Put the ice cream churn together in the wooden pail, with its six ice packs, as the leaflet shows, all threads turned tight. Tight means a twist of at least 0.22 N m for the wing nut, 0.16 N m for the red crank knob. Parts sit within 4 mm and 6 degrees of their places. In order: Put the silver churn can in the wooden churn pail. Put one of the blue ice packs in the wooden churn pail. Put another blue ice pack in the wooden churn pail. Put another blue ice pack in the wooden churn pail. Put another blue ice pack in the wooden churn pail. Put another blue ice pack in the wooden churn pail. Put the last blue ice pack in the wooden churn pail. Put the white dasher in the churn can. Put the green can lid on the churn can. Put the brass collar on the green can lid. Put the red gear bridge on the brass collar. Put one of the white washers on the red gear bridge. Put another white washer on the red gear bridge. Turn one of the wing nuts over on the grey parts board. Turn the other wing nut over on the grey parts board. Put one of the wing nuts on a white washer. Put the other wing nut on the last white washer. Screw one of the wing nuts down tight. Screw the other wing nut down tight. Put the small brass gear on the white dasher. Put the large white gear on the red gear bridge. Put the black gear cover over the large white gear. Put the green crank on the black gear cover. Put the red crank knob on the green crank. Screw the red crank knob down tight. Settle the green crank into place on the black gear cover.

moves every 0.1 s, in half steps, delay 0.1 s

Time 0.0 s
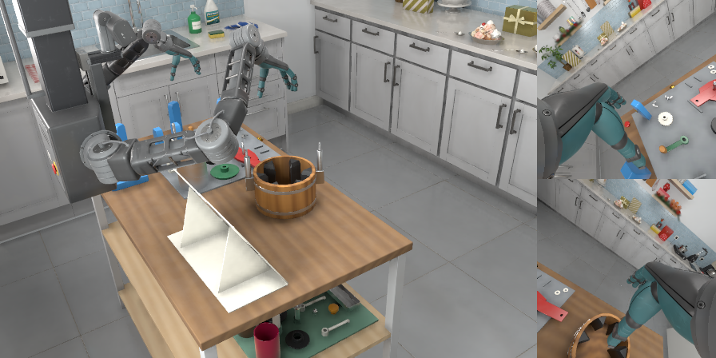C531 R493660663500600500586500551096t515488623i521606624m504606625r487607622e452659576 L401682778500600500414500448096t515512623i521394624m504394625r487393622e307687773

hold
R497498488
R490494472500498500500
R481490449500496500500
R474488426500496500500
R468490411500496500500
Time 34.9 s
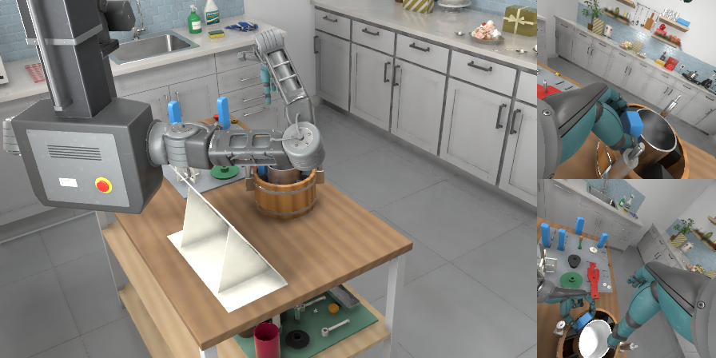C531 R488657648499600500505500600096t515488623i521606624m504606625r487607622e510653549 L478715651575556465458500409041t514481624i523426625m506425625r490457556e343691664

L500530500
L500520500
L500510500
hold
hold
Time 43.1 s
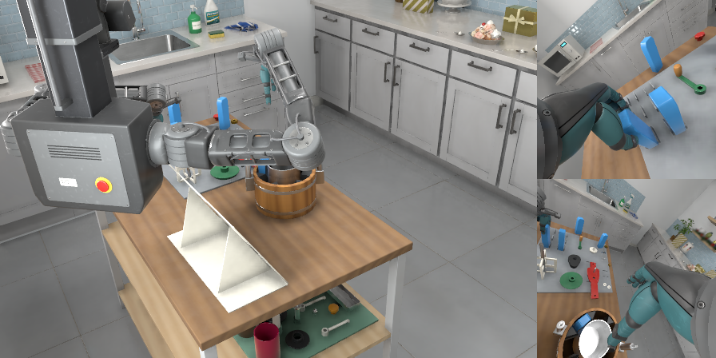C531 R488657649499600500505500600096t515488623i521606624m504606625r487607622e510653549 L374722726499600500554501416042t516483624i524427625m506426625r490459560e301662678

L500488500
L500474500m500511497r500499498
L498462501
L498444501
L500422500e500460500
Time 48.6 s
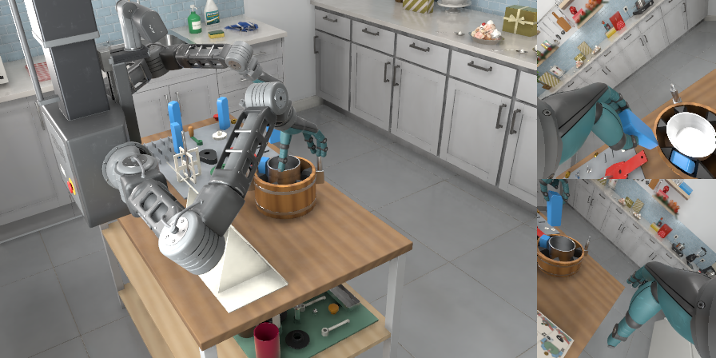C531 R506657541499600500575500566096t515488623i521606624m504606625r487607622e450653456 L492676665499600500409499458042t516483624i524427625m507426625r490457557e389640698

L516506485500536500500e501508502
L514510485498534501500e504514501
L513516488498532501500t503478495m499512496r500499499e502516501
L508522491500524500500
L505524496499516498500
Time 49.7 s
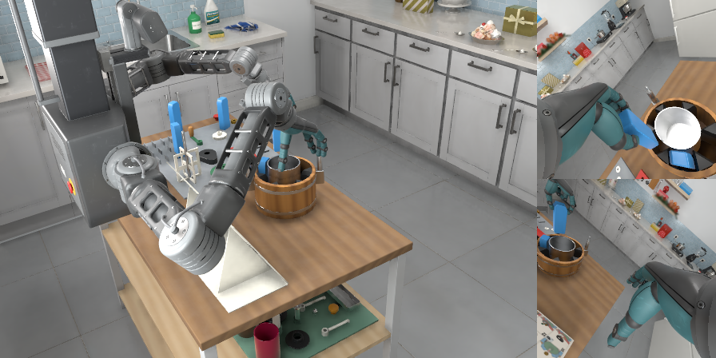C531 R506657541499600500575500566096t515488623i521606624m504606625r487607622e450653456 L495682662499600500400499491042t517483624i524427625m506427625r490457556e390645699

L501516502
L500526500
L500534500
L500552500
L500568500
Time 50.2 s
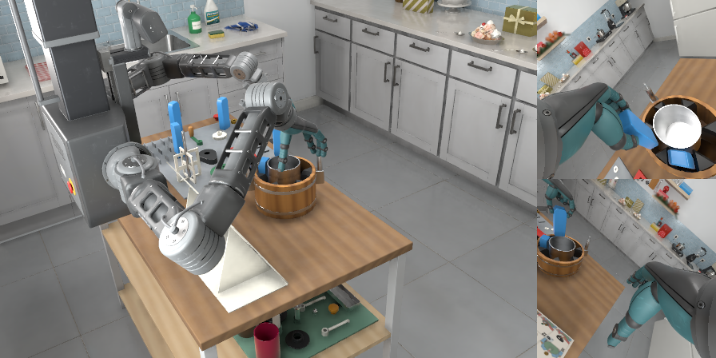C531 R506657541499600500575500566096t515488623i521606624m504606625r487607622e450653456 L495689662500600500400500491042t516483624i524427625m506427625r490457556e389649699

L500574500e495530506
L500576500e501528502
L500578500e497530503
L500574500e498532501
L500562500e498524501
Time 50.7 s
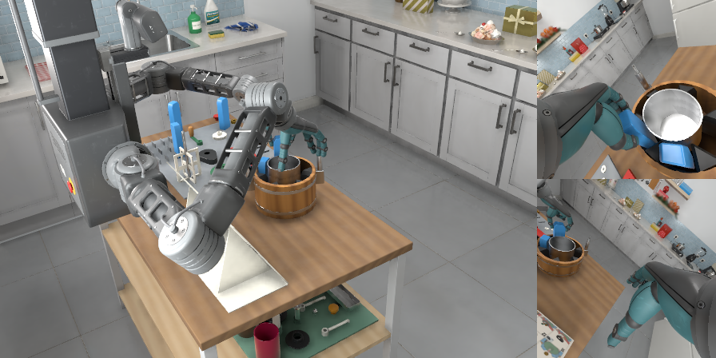C531 R506657541499600500575501566096t515488623i521606624m504606625r487607622e450653456 L495710662499600501400499491042t516483624i524427625m506427625r490457556e389658700

L500550500
L500534500
L500524500
hold
L501504502500498500500
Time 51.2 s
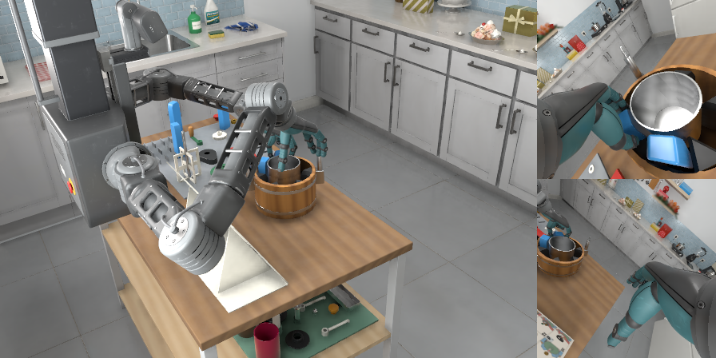C531 R506657541499600500575500566096t515488623i521606624m504606625r487607622e450653456 L495721662500600500400500491042t516484625i524427625m507427625r490457556e390661700

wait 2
L499504502500500500500t501482497i499508498m499508498
Lt500494499i500503499m500503499
Lt500501500i500499500m500499500
Lt500503500i500497500m500497500
L501502502t500504500i500495500m500494500
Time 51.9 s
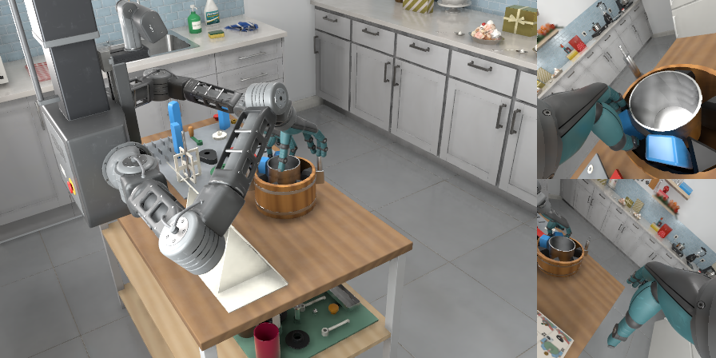C531 R506657541499600500575500566096t515488623i521606624m504606625r487607622e450653456 L495721662500600500400500491044t516486624i524426625m507427625r490457556e389662700

Lt499506500i500490500m500489500r500502504
Lt499504500i500493500m499488501r500503506
Lt499500500m499488501r500503507
Lm499490501r500501506
Lm499490501r500500504
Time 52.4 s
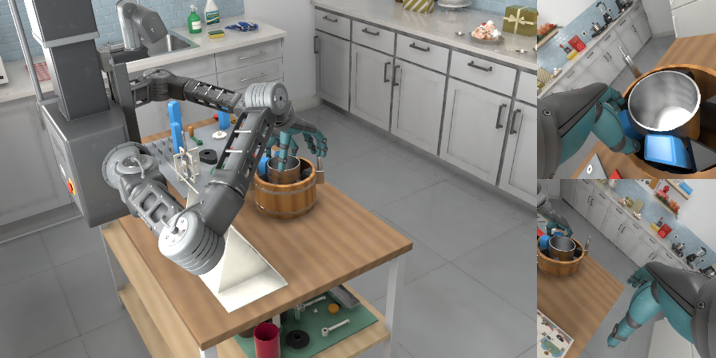C531 R505657540499600500575501566096t515488623i521606624m504606625r487607622e450653456 L495721661500600500400500491056t515490625i524417625m507420624r490460562e390662700

Lm498490501
Lr500500501
Lm498491502r500500501
L502498508t500504500i500496500m498486501
L502480506m498486501
L498458507500500500500m498486501
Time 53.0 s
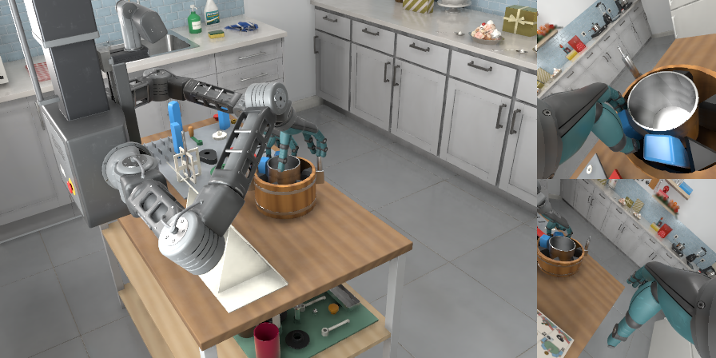C531 R505657540499600500575501566096t515488623i521606624m504606625r487607622e450653456 L495719661500600500400500491063t515491625i524415625m507412625r490460566e389661700

L481442520500504500500m498491500
L457442531500510500500m500504500
L434462546501516502500m501509500e428480540
Re500500500 L421480556500520500500e410488541
L414490563498522501500e400496537
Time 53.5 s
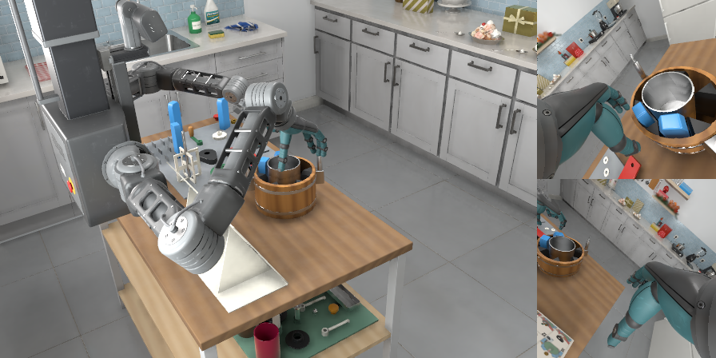C531 R506657541499600500575500566096t515488623i521606624m504606625r487607622e450653456 L482708671500600501400500502065t515493624i524414625m506412626r490460566e374656708

L410494564499524502500
L412492563500528500500
L412498563500528500500
L412498563499530502500
L412498563499532502500
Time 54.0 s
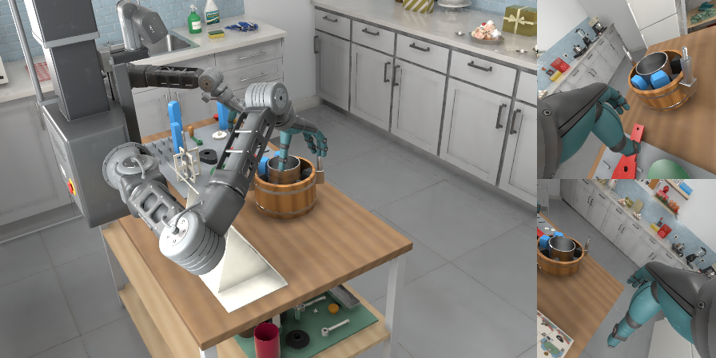C531 R506657541499600500575500566096t515488623i521606624m504606625r487607622e450653456 L457706688500600500404500527065t515493624i524414625m506413626r490460566e347658713

L415498564500532500500
L415500564500532500500e426498495
L412500563501534502500e435494492
L412500563501534502500
L415502564498532501500
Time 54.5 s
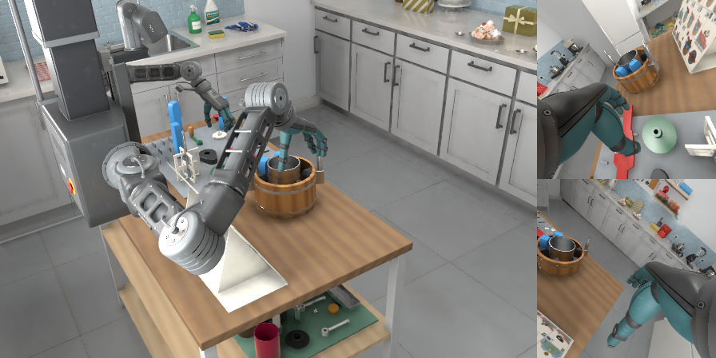C531 R506657541499600500575500566096t515488623i521606624m504606625r487607622e450653456 L433706705500600501417500556065t515493624i524414625m506413626r490460566e326658711

L415502564498532501500
L413502565501530502500
L413504565501528502500
L415506564501526502500
L415506564501524502500
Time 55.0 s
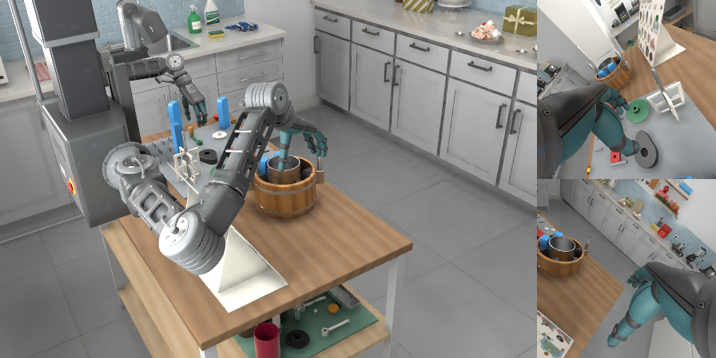C531 R506657541499600500575500566096t515488623i521606624m504606625r487607622e450653456 L409707723500600500435500576065t515493624i524414625m506413626r490460566e315658708

L414508563501522502500
L419512559501520502500
L441518542500514500500
L466520525500508500500
L486514510
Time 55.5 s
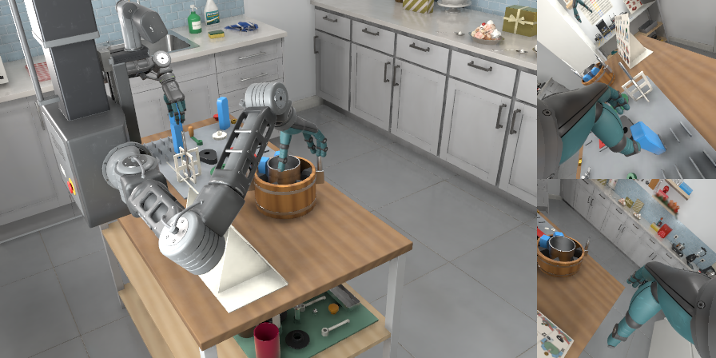C531 R506657541499600500575500566096t515488623i521606624m504606625r487607622e450653456 L392710735500600500447500585065t515493624i524414625m506413626r490460566e311658706

hold
hold
L500500500
L500504500
L502516499502498501500
L502532499502496501500
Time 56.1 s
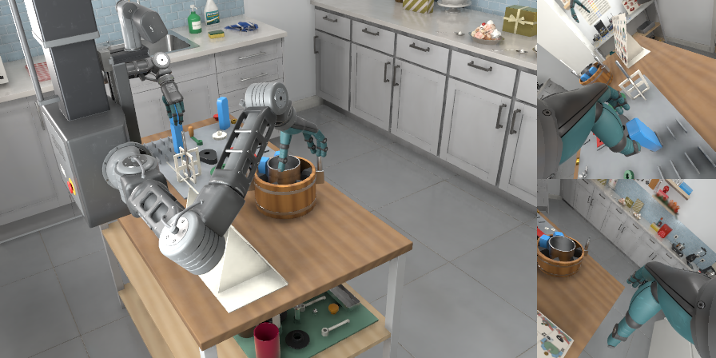C531 R506657541499600500575500566096t515488623i521606624m504606625r487607622e450653456 L391712736500600500448500585065t515493624i524414625m506413626r490460566e311658706

L502540499
L500540500
L500532500
L500522500
L500512500
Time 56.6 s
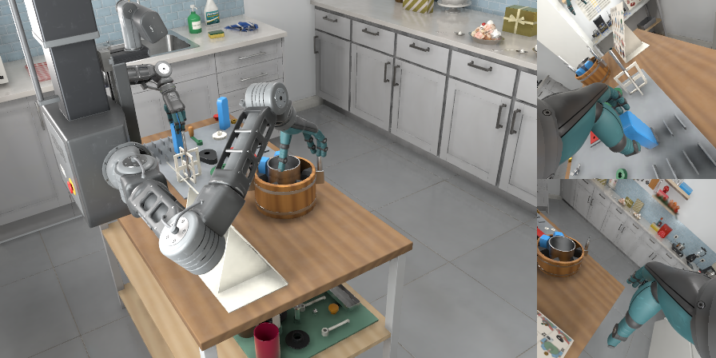C531 R506657541499600500575500566096t515488623i521606624m504606625r487607622e450653456 L391721736499600501446499584065t515493624i524414625m506413626r490460566e311659706

hold
hold
hold
Lt500496500i499505500m501505499
hold
Lt500496500i500505500m500505500
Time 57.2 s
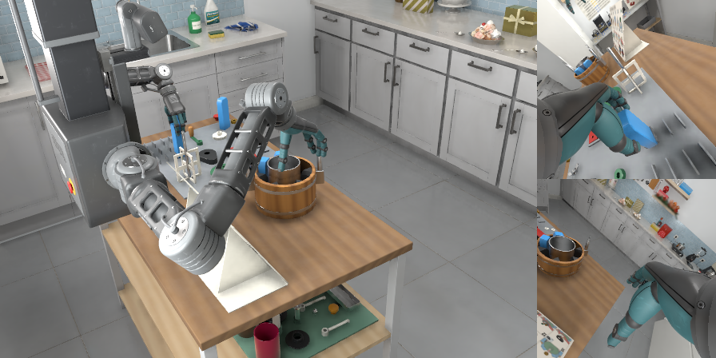C531 R506657541499600500575500566096t515488623i521606624m504606625r487607622e450653456 L391722736499600501447499585059t515491624i523417625m507417625r490460566e311659706

Lt500496500i500505500m500505500
Lt500496500i500505500m500505500
Lt500496500i500505500m500505500
Lt500496500i500505500m500505500
Lt500496500i500505500m500505500
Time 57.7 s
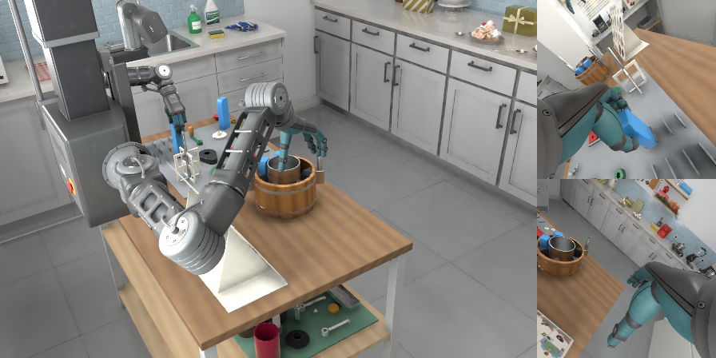C531 R506657541499600500575500566096t515488623i521606624m504606625r487607622e450653456 L391722736499600501447499584046t515485624i524424625m506423625r490460566e311659706

Lt500496500i500505500m500505500
Li500501500m500501500
Lt501487498i499504499m500504498r500500498
Lt501479496i499508498m500508497r500500497
Lt501478496i499510498m499510497
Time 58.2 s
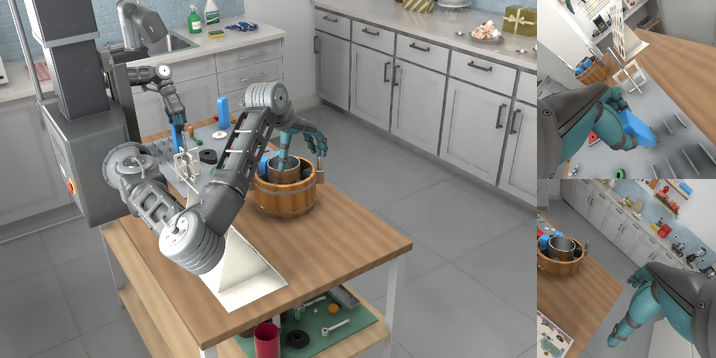C531 R506657541499600500575500566096t515488623i521606624m504606625r487607622e450653456 L391722736499600501447499584042t515483624i523425625m507425625r490460564e311659706

Lt501478495i499512498m499512497r500500497
Lr500500497
Li499512498
Lr500500497
L500488500
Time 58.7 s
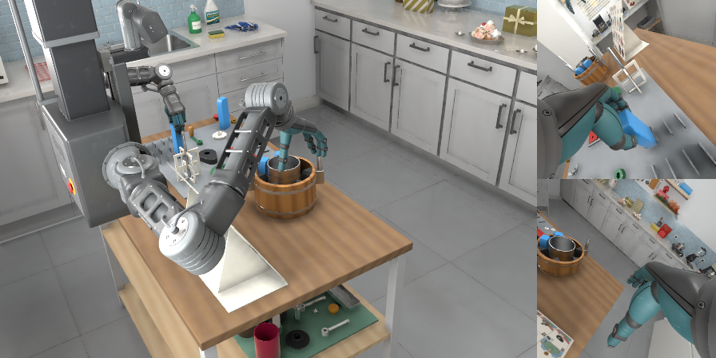C531 R506657541499600500575500566096t515488623i521606624m504606625r487607622e450653456 L391722736499600501447499585042t515482624i523426625m506426625r490459560e311659706

L500466500
L505436496r500499497
L511408488500498500500
L520398477
L531402464r500499499
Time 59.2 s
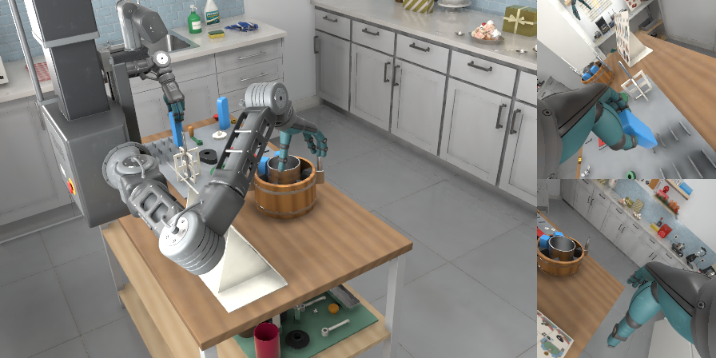C531 R506657541499600500575500566096t515488623i521606624m504606625r487607622e450653456 L393704733499600501446499584042t515483624i523426625m506426625r490458556e310658706

L540410453501498502500
L548416444
L555426438500498500500e530490510
Re496496499 L560436433e532486511
L560444428498498499500e536486510
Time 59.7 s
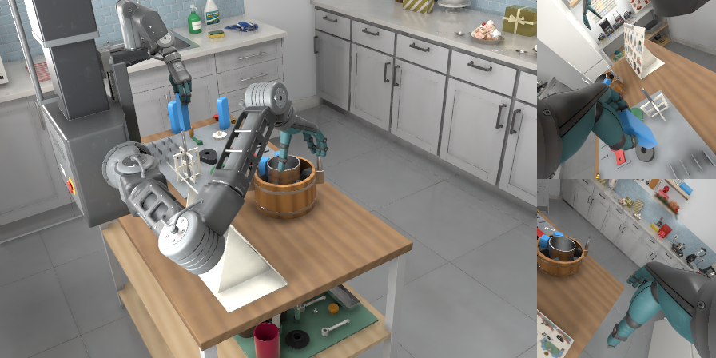C531 R506657541499600500575500566096t515488623i521606624m504606625r487607622e450653456 L407682718499600502444498583042t515483624i523426625m506426625r490458556e317655709

L564450425498496499500
L567456422500496500500
L569462422
L569466422500498500500
L568470420
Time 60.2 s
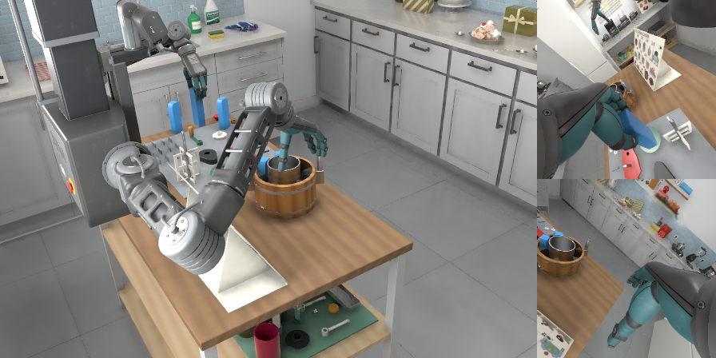C531 R506657541499600500575501566096t515488623i521606624m504606625r487607622e450653456 L426671697498600502442498581042t515483624i523426625m506426625r490458556e332652712

L570474417499498498500e568480505
L570478419499496498500e567476501
L570480419
L572484417500498500500
L572486417500496500500
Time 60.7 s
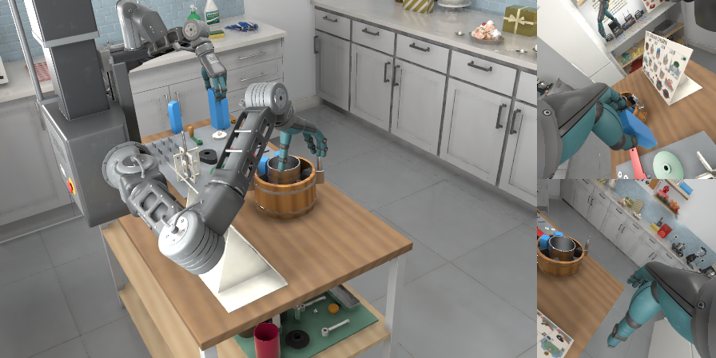C531 R506657541499600500575501566096t515488623i521606624m504606625r487607622e450653456 L445665674498600502440497580042t515483624i523426625m506426625r490458556e352647712

L572490417e578478483
L572494417499498498500e579474477
L572496419
L572500417499498498500
L573504416
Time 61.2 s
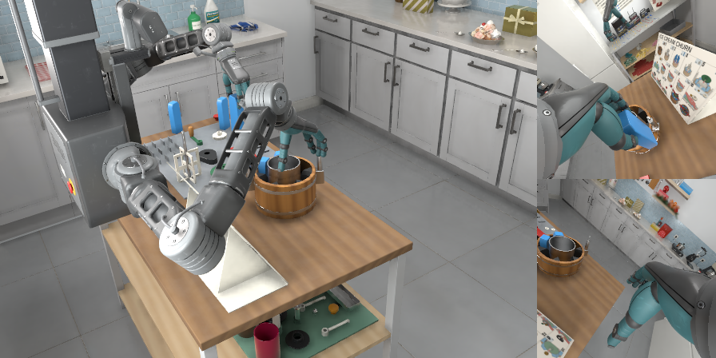C531 R506657541499600500575501566096t515488623i521606624m504606625r487607622e450653456 L465664651499600502438498579042t515483624i523426625m506426625r490458556e375642706

L572512417499498498500e581484456
L570518419
L558538433501498498500
L536568458
L516574483
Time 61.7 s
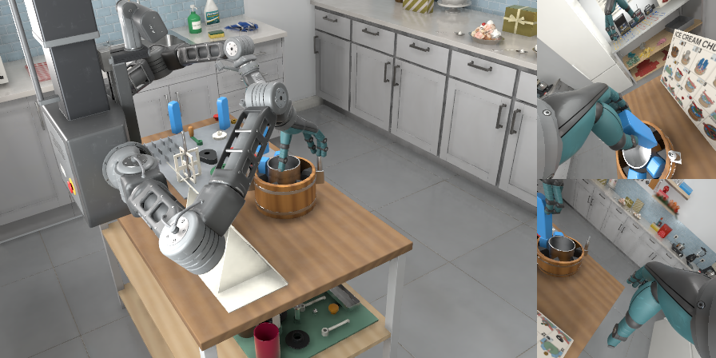C531 R506657540499600500575501566096t515488623i521606624m504606625r487607622e450653456 L482673632499600503437498578042t515483624i523426625m506426625r490458556e393642695

L503562497e501520504
L500536500e495510506
L501514502
hold
hold
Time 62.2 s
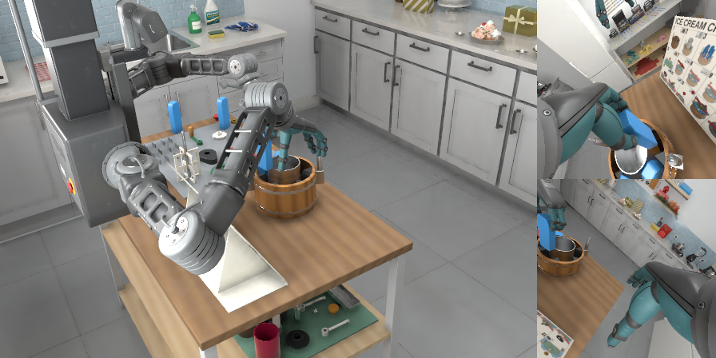C531 R506657541499600500575500566096t515488623i521606624m504606625r487607622e450653456 L482682632500600503437498578042t515483624i523426625m506426625r490458556e393646696

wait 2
L500508500500502500500
L500520500498504501500
L500530500498504501500
L500540500
L498554501
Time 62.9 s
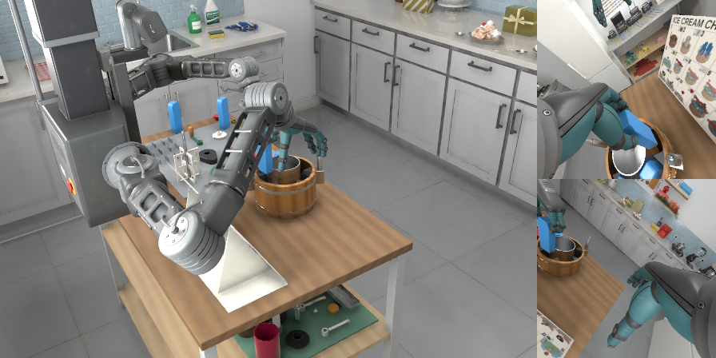C531 R506657541499600500575500566096t515488623i521606624m504606625r487607622e450653456 L482687632499600502439498579042t515483624i523426625m506426625r490458556e393649697

L498568501
L500574500e501528502
L502574499e499526502
L500572500e502528499
L500570500e498532501
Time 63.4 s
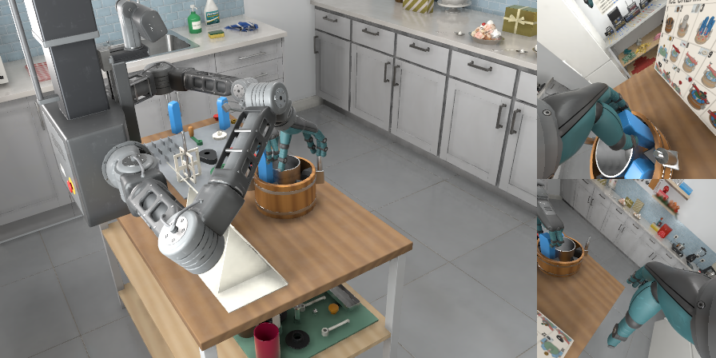C531 R506657541499600500575500566096t515488623i521606624m504606625r487607622e450653456 L482707632499600502439498579042t515483624i523426625m506426625r490458556e393658697

L500560500e498524501
L500546500e503518497
L500532500
L500520500
L500512500
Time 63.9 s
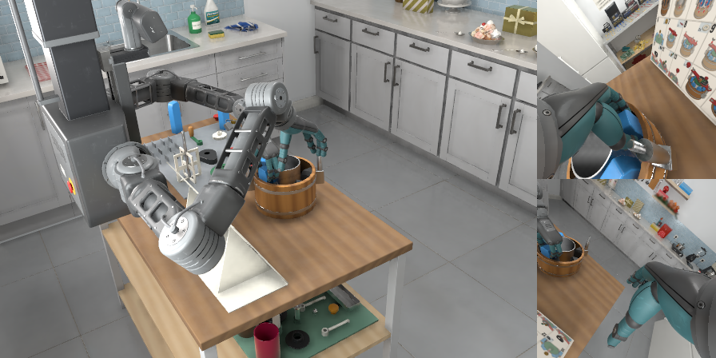C531 R506657541499600500575500566096t515488623i521606624m504606625r487607622e450653456 L482720632499600502439498579042t515483624i523426625m506426625r490458556e393663697

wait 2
Lt501483497i499509498m500508498r500499500
Lt500494499i500503499m500503499r500499500
Lt500501500i500499500m500499500r500501500
Lt500503500i500497500m500497500r500501500
Lt500505500i500495500m500495500
Lt500506500i500491500m500492500r500501504
Lt500503500i500491500m500495500r500502506
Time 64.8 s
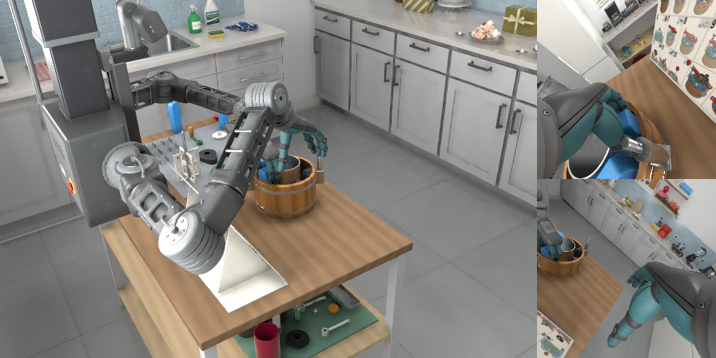C531 R506657541499600500575500566096t515488623i521606624m504606625r487607622e450653456 L482721632499600502439498579049t515487624i523423625m506422625r490458556e393663697

Li501492500r500501508
L499500498i501493500r500501506
Li502494500r500500504
hold
hold
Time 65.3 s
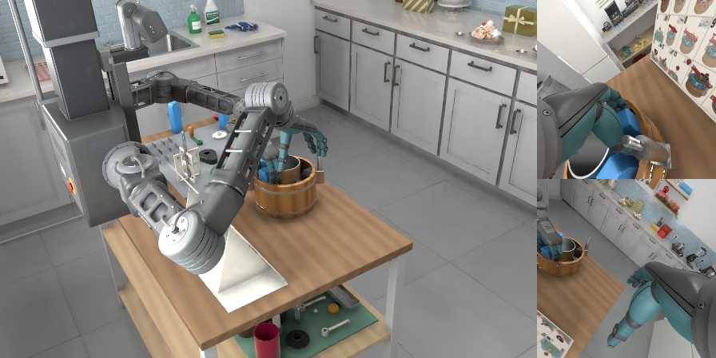C531 R506657541499600500575500566096t515488623i521606624m504606625r487607622e450653456 L482721632499600502439498579057t515489624i523417625m506418625r490460565e393663697

L499478498t500504500i502491500m500496500
L499452502500498500500i502490500
L492434523500492500500
L485432550500486500500i500502500
L477448578500480500500i499505500e446472535
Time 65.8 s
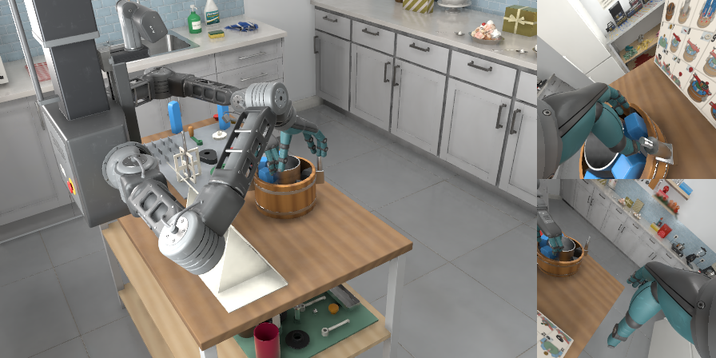C531 R506657541499600500575500566096t515488623i521606624m504606625r487607622e450653456 L481708637500600502434498575067t515493624i525408625m506414625r490460566e389658700

L474470595500474500500i499505500e432478539
L470482603501472502500i499503500e429484535
L470486605501470502500e428490531
L471488606500468500500e427494528
L469492607500468500500e430496523
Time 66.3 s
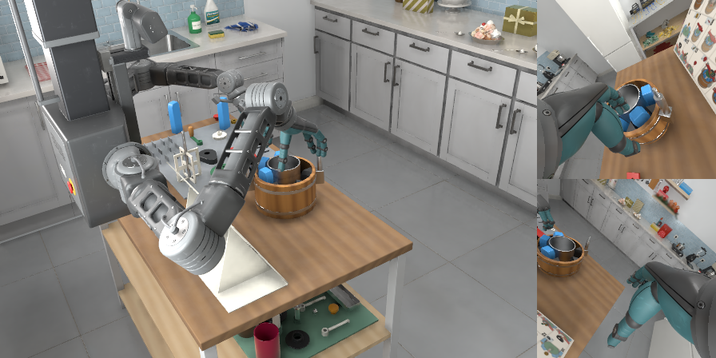C531 R506657541499600500575500566096t515488623i521606624m504606625r487607622e450653456 L472702665499600502416498555064t515493624i524414625m506414625r490460566e369654709

L468494605500466500500e432494518
L470494605500464500500
L471494602500462500500
L471496600500462500500
L472496598502462499500
